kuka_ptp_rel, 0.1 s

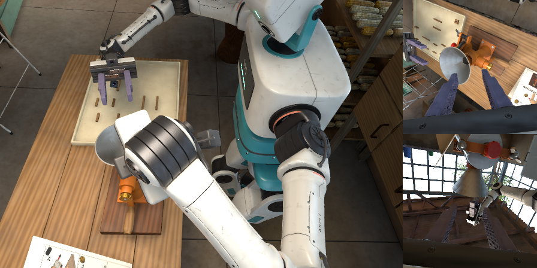R joints 87 31 -105 75 22 65 66, 483 49 276, -24 96 17, -97 -24 0, 54. L joints 116 76 -73 105 -58 98 72, 395 290 353, 26 -46 -85, -42 74 -52, 50. Torso joints 354. Base. Camera 305 577 835, -6 -59 -80, -100 2 6

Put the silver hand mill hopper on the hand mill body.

END
